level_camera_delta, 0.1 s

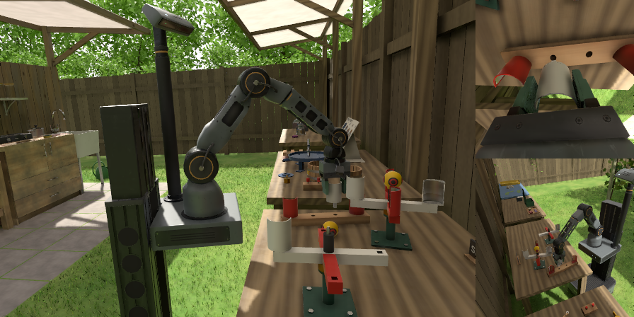R 327 346 1090, 0 100 0, -100 0 -6, 53. Base. Camera 468, -1 19 98, 100 5 0

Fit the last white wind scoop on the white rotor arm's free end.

R475476466500471501494 B500500500
